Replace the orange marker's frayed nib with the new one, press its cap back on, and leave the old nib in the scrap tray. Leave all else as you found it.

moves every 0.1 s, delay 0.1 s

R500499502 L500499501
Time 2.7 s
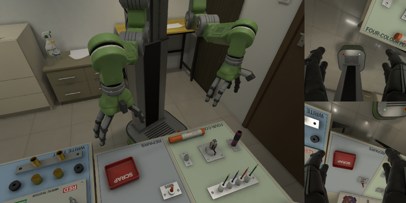C540 R476605343500600500580500560126t518426647i518574647m482574647r482426647e483566417 L577612393500600500420500440126t518574647i518426647m482426647r482574647e569565469

B502503496
R500499501 B507509485
B514518471
B520527457
B526535445
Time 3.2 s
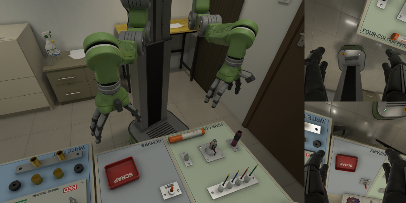C540 R473606346501600500583499555126t518426647i518574647m482574647r482426647e484566418 L576612390500600500417500445126t518574647i518426647m482426647r482574647e573564466

B531540436
B535543430
B536544427
L499500500 B536544427
B534541432
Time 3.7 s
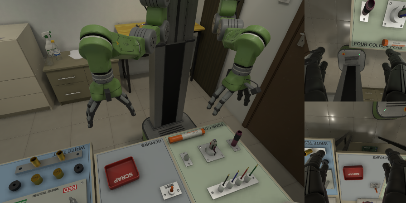C540 R465605359500600500595500530126t518426647i518574647m482574647r482426647e495566426 L577612373500600500405500470126t518574647i518426647m482426647r482574647e594564447

B530537438
L499499502 B525532448
B519525460
B512516474
B505507488
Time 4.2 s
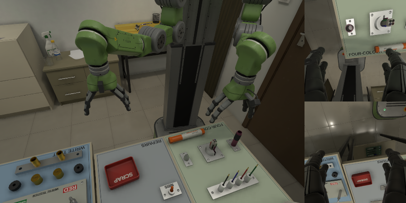C540 R462605369500600500599500513126t518426647i518574647m482574647r482426647e502566429 L574612363500600500401500487126t518574647i518426647m482426647r482574647e603564434

hold
hold
hold
hold
hold
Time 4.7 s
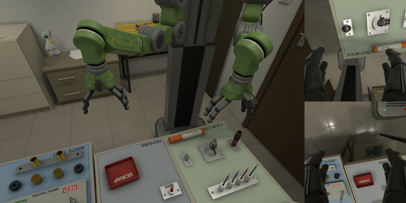C540 R460606370501600500599499512126t518426647i518574647m482574647r482426647e503566430 L572612363500600500401500488126t518574647i518426647m482426647r482574647e604565432

hold
hold
hold
R508496498496501501500t500502500i500498500m500498500r500502500 L497498501500504500500t500498500i500502500m500502500r500498500
R517493492492503501500t500508500i500492500m500492500r500508500 L494496500500508500500t500492500i500508500m500508500r500492500
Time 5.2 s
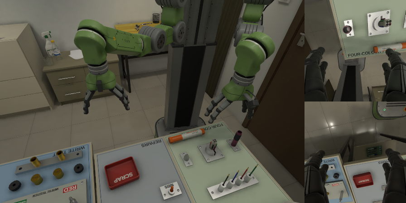C540 R462605369500600498599500511126t518427647i518573647m482573647r482427647e504567430 L572612363500600500401500490126t518574647i518426647m482426647r482574647e604564432

R527489486488504501500t500512500i500488500m500488500r500512500 L491495500500513500500t500488500i500512500m500512500r500488500
R534487482485505502500t500511500i500489500m500489500r500511500 L489494500500516500500t500489500i500511500m500511500r500489500
R538485480485506501500t500508499i500490499m500490499r500511499 L487494500500518500500t500491500i500511500m500511500r500489500
R538485479488506500500t500506500i500489500m500489500r500511500 L486494499499519501500t500494500i500511500m500511500r500489500
R531487482493505499500t500505500i500489500m500489500r500511500 L485494499499519501500t500496500i500511500m500511500r500489500
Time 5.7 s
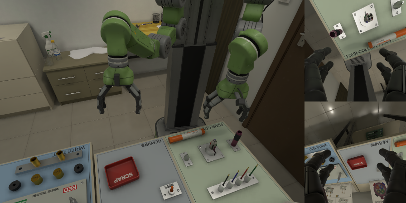C540 R479598358495597475600505501099t518442646i518556647m482556647r482444647e511576433 L566609362500600500402500520098t518558647i518443647m482443647r482557647e600561429

R522491487497503499500t500506500i500488500m500488500r500512500 L485495499500518500500t500495500i500511500m500511500r500489500
R512495494t500507500i500489500m500489500r500511500 L485497499500518500500t500493500i500511500m500511500r500489500
R504498499500500499500t500508500i500489500m500489500r500511500 L485499500500518501500t500492500i500511500m500511500r500489500e492500495
Rt500508500i500490500m500490500r500505500 L486499500499519501500t500492500i500505500m500505500r500495500e492501495
Rt500509500i500495500m500495500r500505500 L486499500499519500500t500491500i500505500m500505500r500495500e492498495
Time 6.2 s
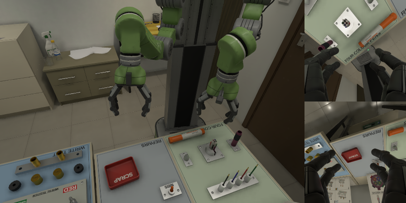C540 R484596354496596473600504498072t518452647i518540647m482540647r482459647e512577431 L557608361500600500415500552073t518548647i518459647m482459647r482541647e596558427

Rt500509500i500496500m500496500r500505500 L486499500500518500500t500491500i500503500m500503500r500497500e491495494
Rt500509500 L486501499500518500500t500501500i500505500m500505500r500495500e491496494
Rt500502500i500491499m500491499r500508499e500499499 L486501499500518501500t500489498i500522496m500522496r500478496e491502494
Rt500512498i500478495m500478495r500522495 L485502499500519501500t500496500i500501500m500501500r500499500
Rt500502500i500498500m500498500r500502500 L485502499499519501500t500487498i500512497m500512497r500488497
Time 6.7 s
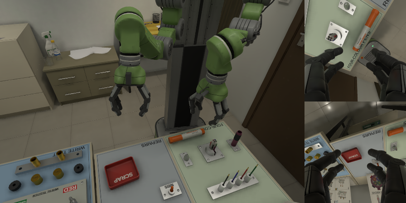C540 R484596354496596473600504498056t518462647i518533646m482533646r482466646e512576432 L550609360500600501435500576052t518539646i518471646m482471646r482529646e591557424

Ri500506501m500506501r500494501 L484502500499518500500t500502500i500490501m500490501r500510501
Rr500488502 L484504500500518500500
L484508499500517501500t500505501
Ri500503500m500503500 L487520499499514501500
L492530500499509501500
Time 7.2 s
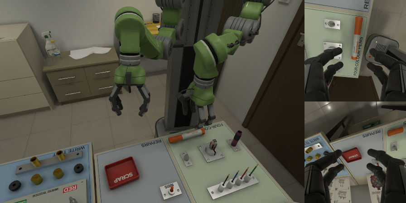C540 R484596354496596473600504498055t518464647i518535647m482535647r482465646e512576432 L540614359500600500466500594059t518538646i518463646m482463646r482537646e585557421

L497530501500505501500i500499500
L500523501m500499500
L501512501499500500500
hold
hold
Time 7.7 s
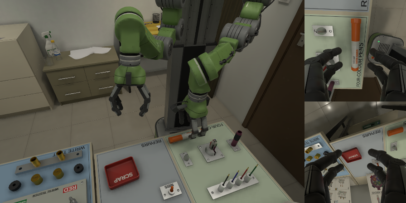C540 R485596354496596473600504498056t518464647i518536647m482536647r482464646e512576432 L539624359500600500470500595059t518538647i518463646m482462646r482537646e584562421

hold
hold
hold
R502498502 L502499502
hold
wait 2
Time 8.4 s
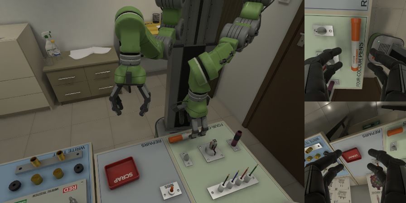C540 R485596354496596473600504498056t518464647i518536647m482536647r482464646e512576432 L539624359500600500470500595059t518538647i518463646m482462646r482537646e585562421

L501511501t500497500i500503500m500503500r500497500
L501523501t500492500i500508500m500508500r500492500
L502524501t500488500i500512500m500512500r500488500
L501518501t500488500i500512500m500512500r500488500
L501510501t500488500i500512500m500512500r500488500
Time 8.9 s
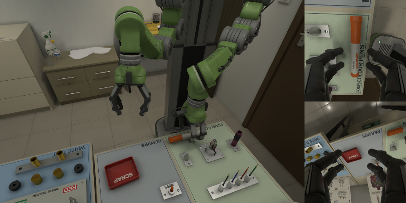C540 R485596354496596473600504498056t518464647i518536647m482536647r482464646e512576432 L539633359500600500470500595042t518529647i518471646m482470646r482529646e585566421

L501503502t500488500i500512500m500511500r500489500
Lt500488500i500511500m500511500r500489500
Lt500495500i500507500m500510500r500494500
Lt500500499i500499500m500499500r500495500
Lt500487494i500517493m500516493r500484493
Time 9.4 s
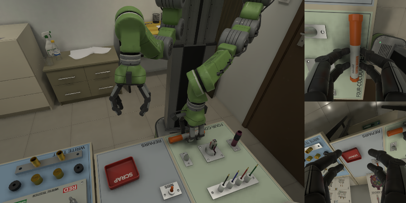C540 R485596354496596473600504498056t518464647i518536647m482536647r482464646e512576432 L539635359500600500470500595018t518516648i518482647m482482647r482517647e585567421

Lt500475488i500532483m500531483r500469483
L501498501t500468482i500544472m500543472r500459473
L501488501m500543472r500460473
L501478501500499501500i500543472
L499473500498495504500m500542473
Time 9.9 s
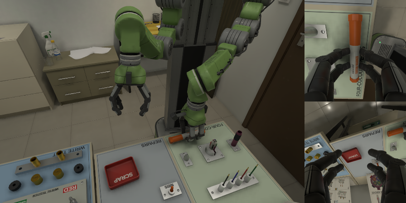C540 R485596354496596473600504498056t518464647i518536647m482536647r482464646e512576432 L539633359500600500470500595015t518514646i518483646m482484646r482514646e585566422

L497475500496492507500
L495483499495490510500
L494491497494488511500
L493495497493488511500
L493496497493488512500
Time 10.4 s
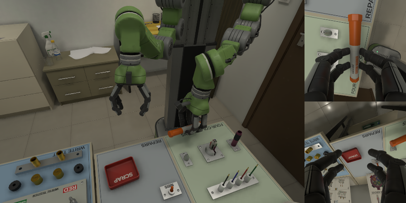C540 R485596354496596473600504498056t518464647i518536647m482536647r482464646e512576432 L536622357485598490453502589014t518514646i518483646m482484646r482514646e590570427

L493496498493488512500
L493496498492488512500
L492496498491489512500
L492496498491489512500
L492497497490489511500
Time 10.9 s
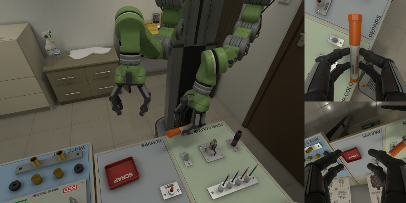C540 R485596354496596473600504498056t518464647i518536647m482536647r482464646e512576432 L531620355468590471435501576014t518514646i518483646m482484646r482514646e596580435

L492497497489490511500
L492496497488490511500
L492497497488490510500
L491497497487491510500
L491497497486493511500
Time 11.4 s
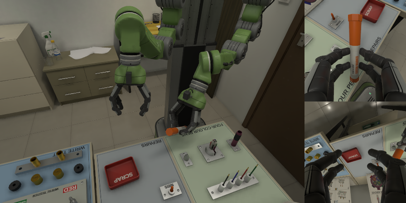C540 R485596354496596473600504498056t518464647i518536647m482536647r482464646e512576432 L526618352460575447421501562014t518514646i518483646m482484646r482514645e599589444

L490497497486494511500
L490497496486494510500
L490498496485495510500
L490498496484496510500
L490498496484496510500
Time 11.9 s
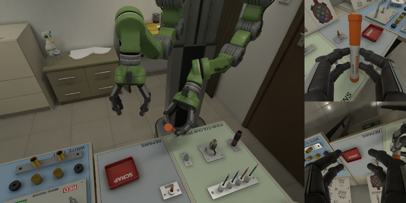C540 R485596354496596473600504498056t518464647i518536647m482536647r482464646e512576432 L520616349455550426415500552014t518514646i518483646m482484646r482514645e601596451

R502498501 L490498496484497510500
R509492496500501500500 L490499495483498509500
R517485490500503499500 L490498495483499509500
R527478484500505499500 L490499496484500509500
R535474479499506499500 L491499496485500509500
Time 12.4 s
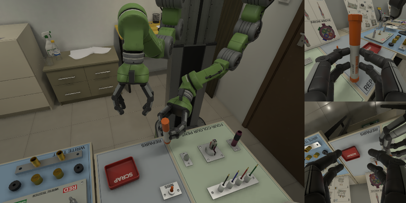C540 R489591351496596473600503495056t518464647i518536647m482536647r482464646e514572428 L513615345452517414413500549014t518514646i518483646m482484646r482514645e600603451

R540479476499506498500 L493499497489500507500
R540488476499506498500 L495498499492500505500
R531499483499504498500 L498498500
R519507491500502499500
R508506497 Li500543471r500460474
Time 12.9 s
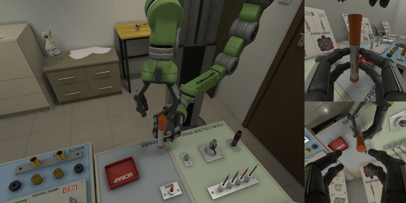C540 R508586339496596473599500485056t518464647i518536647m482536647r482464646e519569419 L510615343451500413413500549014t518514646i518483646m482484646r482514645e598606450

R502502500
R500500502499500500500
hold
R501499501 L501499501
R502501501t500503500i500497500m500497500r500503500
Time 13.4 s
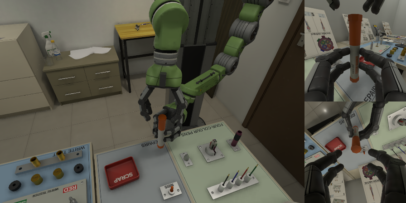C540 R508587338495596473599500485056t518464647i518536647m482536647r482464646e519570419 L510614344451500413413500549014t518514646i518483646m482484646r482514646e598606450

R503508501t500509500i500492500m500492500r500508500e501501504
R503515501t500512500i500488500m500488500r500512500e501504506
R502516501t500512500i500488500m500488500r500512500
R501514501t500512500i500488500m500488500r500512500
R501507501t500512500i500488500m500488500r500512500
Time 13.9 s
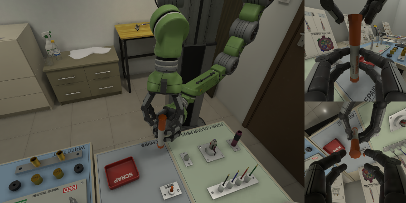C540 R509593338495596473599500485035t518475647i518526647m482526647r482474647e519572421 L510614344451500413413500549014t518514646i518483646m482484646r482514646e598606450

Rt500505500
Rt500507497i500489496m500489496r500511496
Rt500519490i500473486m500476487r500524487
Rt500529483i500461475m500465476r500535477
Rt500530482i500460474m500470479
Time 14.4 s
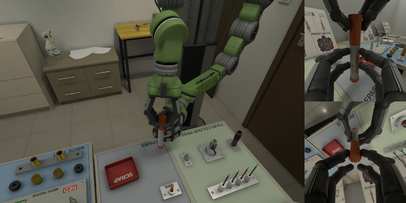C540 R509595338496596473599500485017t518484646i518517646m482508643r482492643e519574421 L510614344451500413413500549014t518514646i518483646m482484646r482514646e598606450

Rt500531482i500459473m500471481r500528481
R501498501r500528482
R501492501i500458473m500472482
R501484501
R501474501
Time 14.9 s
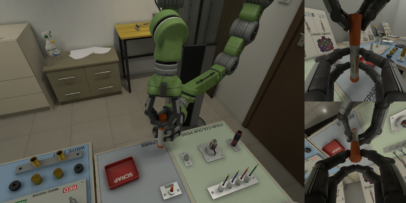C540 R509594338496596473599500485016t518485646i518516646m482505641r482495641e519573421 L510613344451499413413500549014t519514646i518483646m482484646r482514646e598606450

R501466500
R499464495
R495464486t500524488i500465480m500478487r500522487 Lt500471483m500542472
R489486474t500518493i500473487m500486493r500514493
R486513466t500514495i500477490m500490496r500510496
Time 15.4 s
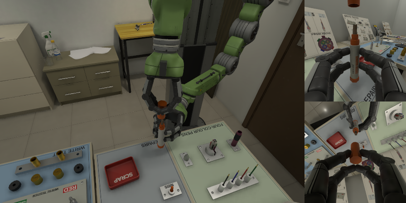C540 R507577331496596473599500485015t518485646i518516646m482505642r482495642e518560412 L510614344451500413413500549014t519514646i518483646m482484646r482514646e598606450

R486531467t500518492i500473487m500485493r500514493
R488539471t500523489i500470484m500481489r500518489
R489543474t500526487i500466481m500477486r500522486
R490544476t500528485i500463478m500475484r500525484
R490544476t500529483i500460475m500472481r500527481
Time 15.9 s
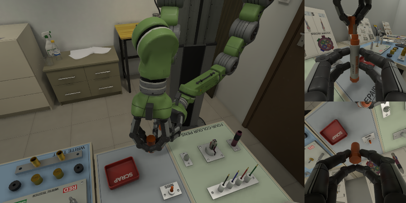C540 R499598315496597474599500485014t518485646i518516646m482505642r482495642e514569401 L510614344451500413413500549014t519514646i518483646m482484646r482514646e598606450

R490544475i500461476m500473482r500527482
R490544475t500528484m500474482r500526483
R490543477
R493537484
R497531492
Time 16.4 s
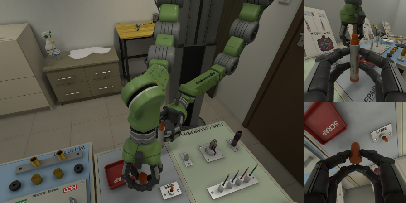C540 R493620302496597474599500485014t518486646i518516646m482505642r482495642e511572393 L510615343451500413413500549014t519514646i518483646m482484646r482514646e598606450

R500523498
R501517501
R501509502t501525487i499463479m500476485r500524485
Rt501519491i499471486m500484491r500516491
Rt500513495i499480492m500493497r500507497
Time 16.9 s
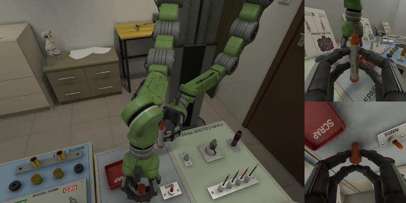C540 R493628301495596473599500485014t519486646i518516646m482505642r482495642e511574394 L510614344451500413413500549014t519514646i518483646m482484646r482514646e598606450

Rt500512495i499481492
R501499501t500510496i499485494m500495497r500505497
R501500501t500504498i500495498m500498499r500502499
Rt500500499i500501500m500499500r500501500
Rt500499500i500501500m500501500r500499500 Lt500471484i500544470
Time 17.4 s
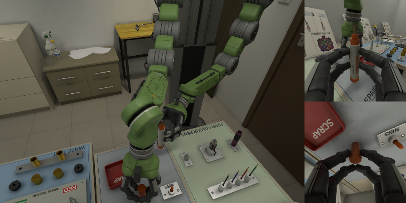C540 R493628301495596473599500485017t519484646i518517646m482506643r482494642e511574394 L510614344451500413413500549014t519514646i518483646m482484646r482514646e598606450

Rt500499500i500501500r500499500
Rt500498500i500501500m500502500r500498500
Rt500495500i500505500m500508501r500492501
Rt500490500i500509500m500514503r500486503
R501497501t500493500i500507500m500515503r500486503
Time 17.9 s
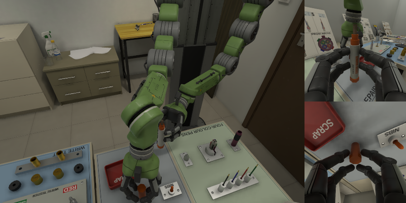C540 R493629301496596473599500485028t519478646i518522647m482513644r482486644e511574394 L510614344451500413413500549014t519514646i518483646m482484646r482514646e598606450

R501489501i500504500m500511502r500489502
R501478503m500507501r500493501
R504467508r500496501
R506462515
R510460524
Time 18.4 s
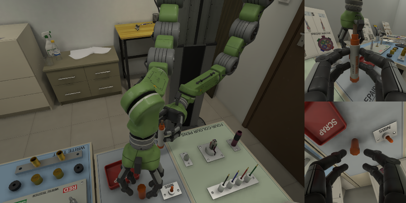C540 R494618303495596472599500485036t519474646i518526647m482525646r482475646e511573394 L510614344451500413413500549014t519514646i518483646m482484646r482514646e598606450

R514462532
R516463535
R516464536
R516464536e507491518
R516467536e507488520
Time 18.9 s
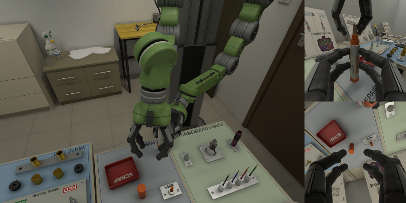C540 R501598320495596471599500485036t519474646i518526647m482525646r482474647e515574404 L510614344451500413413500549014t519514646i518483646m482484646r482514646e598606450

R516474538e507490524 Le500500499
R516484539e508494528
R513496530e506498524
R509504518e504501516
R504507509e501502507
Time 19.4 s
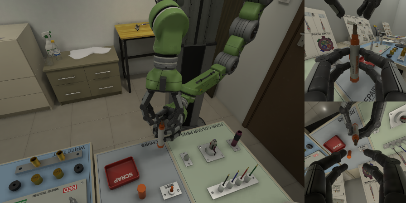C540 R509590338495596472599500485036t519474646i518526647m482525646r482474647e519572420 L510614344451500413413500549014t519514646i518483646m482484646r482514646e598605450

Re500501502
R501500501
hold
hold
hold
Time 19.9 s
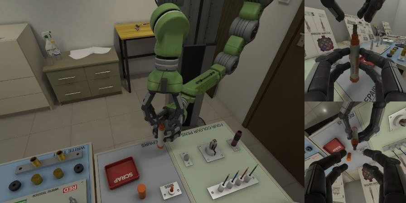C540 R509591338496596473599500485036t519474646i518526647m482525646r482474647e519572420 L510614344451500413413500549014t519514646i518483646m482484646r482514646e598605450

R501499502
hold
hold
R501505502t500502500i500497500m500498500r500503500
R501510502t500504500i500495500m500496500r500505500
R501511502i500495500
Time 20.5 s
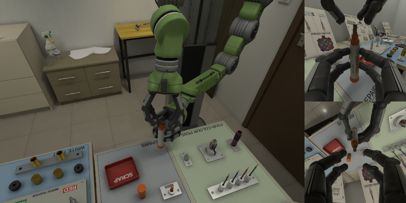C540 R509593338496596473599500485032t519476646i518524647m482524646r482476647e519573421 L510614344451500413413500549014t519514646i518483646m482484646r482514646e598605450

R501509501t500504500i500495500m500496500r500505500
R501505501t500504500i500495500m500496500r500505500
Rt500504500i500495500m500496500r500505500
Rt500504500i500495500m500496500r500505500
Rt500504500i500495500m500496500r500505500
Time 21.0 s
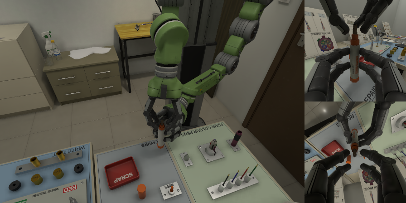C540 R509596338496596473599500485019t519482646i518517647m482518646r482483647e520575421 L510614344451500413413500549014t519514646i518483646m482484646r482514646e598605450

Rt500504500i500495500m500496500r500505500
Rt500504501i500495500m500496501r500505500 Lt500472485i500544469
Rt500504501i500495500m500496501r500505500
Rt500504500i500495500m500496500r500505500
Rt500506500i500495500m500494500r500505500
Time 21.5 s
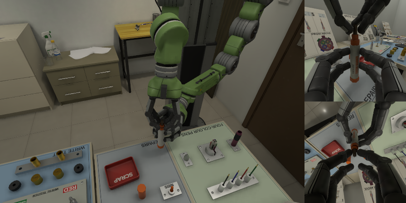C540 R509596338496596473599500485006t519488647i518510647m482513647r482490647e520575421 L510614344451500413413500549014t519514646i518484646m482484646r482515646e598605450

Rt500501500i500497500m500494500r500505500
Ri500499500m500495500r500504500
Rt500503499i500497499r500501500
Rt500515493i500481491m500483491r500516491
Rt500526486i500466479m500468479r500531479
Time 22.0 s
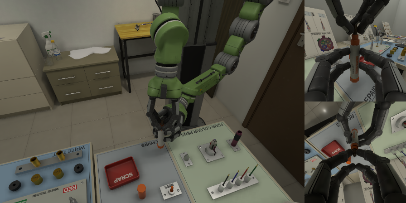C540 R509596338496596473599500485003t519490647i518509647m482507647r482495647e520575421 L510614344451500413413500549014t519514646i518484646m482484646r482515646e598605450

Rt500533478i500456466m500460467r500541467
R501498501t500531479i500457467m500461469
R501492501t499524484i500466474m500465474r500536473
R501485500t499526483i500463471m500462471r500539470
R499479499500500501500
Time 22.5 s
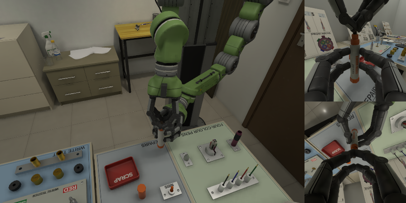C540 R509594339496596473599500485000t519496644i518504645m482505645r482496645e520574421 L510614343451500413413500549014t519514646i518484646m482484646r482515646e598605450

R496477497500500503500
R488484492501500509500t499526482i500462470
R480494487502500515500
R475502483503500518500
R471510481502501519500
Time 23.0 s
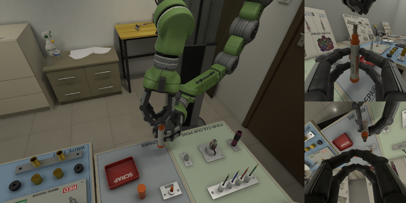C540 R500588333477594476597519485000t519496645i518504645m482505645r482496645e520567414 L510614344451500413413500549014t519514646i518484646m482484646r482515646e598605450

R470523481501501514500
R470535483500500509500t499524484i500465474m500465474r500535473
R472541485t500518489i500473482m500473482r500528481
R474544486t500511493i500481489m500482489r500519488
R475545486t500504497i500491495m500491495r500509495
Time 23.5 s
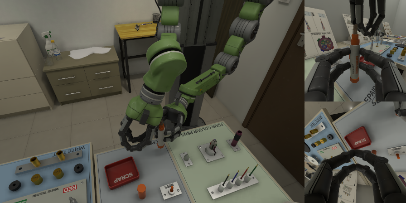C540 R484606323464591479593534485000t519495645i518505645m482506645r482496645e517575409 L510614344451500413413500549014t519514646i518484646m482484646r482515646e598605450

R477544487t499497500i500501500m500501499r500499499
R484539491
R491532496i500501500
R497524500t500495501i500504502m500505502r500495502
R500518502t500498501i500501502m500502502r500497502
